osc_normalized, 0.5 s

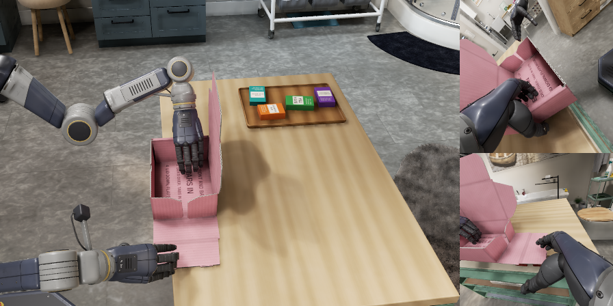R 470 -238 905, 17 72 -68, 98 -17 7, 94, tips 15 -7 124, 21 101 126, 4 101 125, -12 102 122, -28 101 104. L 572 100 879, 5 3 -100, 3 100 3, 65, tips 16 -7 124, 21 -87 125, 4 -87 125, -12 -87 121, -27 -86 110. Base. Camera 524 -1054 1783, 12 79 -61, 99 -14 1

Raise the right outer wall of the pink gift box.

[-0.163, -0.171, -0.239, 0.364, -0.039, -0.157, -0.95, 0.000, 0.000, 0.000, 0.000, 0.000, 0.000, 0.000, 0.000, 0.000, 0.000, 0.000, 0.000, 0.000, 0.000, 0.000, 0.000, 0.000, 0.000, 0.000, 0.000, 0.000, -0.42, 0.000, 0.000, 0.000, 0.000, 0.000, 0.000, 0.000, 0.000, 0.000, 0.000, 0.000, 0.000, 0.000, 0.000, 0.000, 0.000, 0.000, 0.000]
